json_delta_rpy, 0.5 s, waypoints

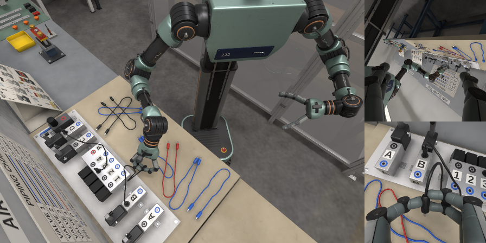R 465 -450 939, 45 -34 -83, -50 -86 8, 6, tips 0 -12 127, 12 11 130, -12 11 130. L 302 187 1064, -23 -91 -35, 93 -10 -36, 126, tips 0 75 145, 12 -74 147, -12 -74 147. Base. Camera 732 -329 1780, -50 8 -86, 11 99 2

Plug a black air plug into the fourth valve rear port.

{"right": {"position": {"x": 69.0, "y": -88.3, "z": 47.6}, "rotation": {"roll": -9.6, "pitch": -10.8, "yaw": 17.1}, "grip": 0.00, "thumb": {"thumb_x": 0.0, "thumb_y": 15.8, "thumb_z": -9.7}, "index": {"index_x": 0.0, "index_y": -15.9, "index_z": -9.3}, "middle": {"middle_x": 0.0, "middle_y": -15.8, "middle_z": -9.1}}, "left": {"position": {"x": 0.1, "y": -0.2, "z": 0.0}}, "base": {"forward": 0.0, "left": 0.1, "turn_left": 0.0}}
